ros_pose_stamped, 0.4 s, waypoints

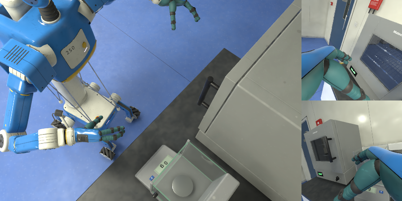R 483 -248 302, 26 85 -46, 93 -10 34, 96, tips 15 -12 123, 21 106 124, 4 106 125. L 550 238 422, 72 -48 -50, -51 -86 8, 96, tips 15 12 123, 21 -106 124, 4 -106 125. Camera 770 -467 1185, -20 39 -90, 88 48 1
right_pose: {position: {x: 0.4834, y: -0.2478, z: 0.3020}, orientation: {x: -0.573, y: -0.635, z: -0.469, w: 0.220}}
right_gripper: {position: 0.0960}
right_thumb: {thumb_x: 0.0150, thumb_y: -0.0120, thumb_z: 0.1231}
right_index: {index_x: 0.0212, index_y: 0.1056, index_z: 0.1243}
right_middle: {middle_x: 0.0040, middle_y: 0.1063, middle_z: 0.1253}
left_pose: {position: {x: 0.5505, y: 0.2385, z: 0.4223}, orientation: {x: 0.840, y: -0.211, z: 0.472, w: 0.166}}
left_gripper: {position: 0.0960}
left_thumb: {thumb_x: 0.0151, thumb_y: 0.0119, thumb_z: 0.1231}
left_index: {index_x: 0.0212, index_y: -0.1056, index_z: 0.1243}
left_middle: {middle_x: 0.0041, middle_y: -0.1061, middle_z: 0.1253}

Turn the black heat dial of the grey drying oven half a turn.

right_pose: {position: {x: 0.4773, y: -0.2580, z: 0.3017}, orientation: {x: -0.580, y: -0.629, z: -0.470, w: 0.215}}
left_pose: {position: {x: 0.5551, y: 0.2268, z: 0.4216}, orientation: {x: 0.838, y: -0.220, z: 0.469, w: 0.171}}
